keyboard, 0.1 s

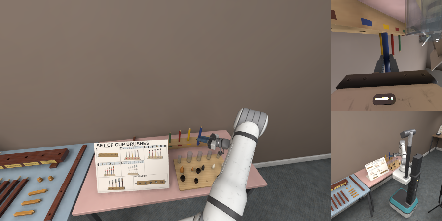R 244 680 647, -83 22 51, -52 0 -85, 15. Base. Camera 819, 0 56 83, 100 0 0

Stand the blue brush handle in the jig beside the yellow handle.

> d2 r1 w10 x15
